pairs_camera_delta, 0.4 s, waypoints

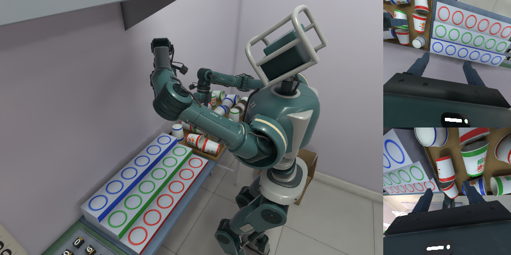R 47 -65 1216, -9 94 32, 54 -23 81, 74. L -107 -120 954, 1 80 60, -51 52 -69, 82. Base. Camera 1703, -1 -80 -60

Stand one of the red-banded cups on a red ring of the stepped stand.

R: position x=-33 y=+80 z=+30 rotation rx=+9.3 ry=+1.0 rz=-0.4 | L: position x=+0 y=+0 z=+0 rotation rx=+0.0 ry=+0.0 rz=+0.0 grip=+1
